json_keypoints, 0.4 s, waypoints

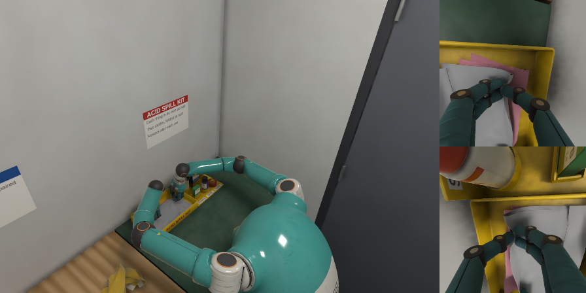R 656 -102 52, 32 1 -95, -95 1 -32, 0, tips 0 -6 144, 12 9 146, -12 10 146. L 663 67 49, 32 1 -95, 95 -3 32, 0, tips 0 -9 140, 12 -23 145, -12 -23 145. Base. Camera -188 652 1117, 49 -68 -55, -80 -60 3
{"right": {"points": [617.8, -103.6, 165.9, 665.8, -102.4, 55.5, 646.9, -102.3, 49.1], "thumb": [0.0, -5.8, 143.6], "index": [11.5, 9.4, 145.8], "middle": [-11.5, 10.2, 145.8]}, "left": {"points": [624.9, 65.7, 162.2, 672.8, 66.5, 51.7, 653.9, 67.0, 45.3], "thumb": [0.0, -9.3, 139.9], "index": [11.5, -22.9, 144.8], "middle": [-11.5, -22.8, 144.8]}, "base": [0.0, 0.0, 0.000]}

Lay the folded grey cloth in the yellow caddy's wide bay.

{"right": {"points": [596.8, -103.6, 232.1, 632.9, -103.1, 117.2, 613.4, -103.0, 112.8], "thumb": [0.0, 3.2, 139.3], "index": [11.5, 1.7, 142.7], "middle": [-11.5, 2.8, 142.9]}, "left": {"points": [605.5, 66.3, 229.5, 641.1, 66.2, 114.5, 621.6, 66.7, 110.2], "thumb": [0.0, -10.8, 139.5], "index": [11.5, -21.3, 145.1], "middle": [-11.5, -21.9, 144.7]}, "base": [-0.1, 0.0, 0.000]}
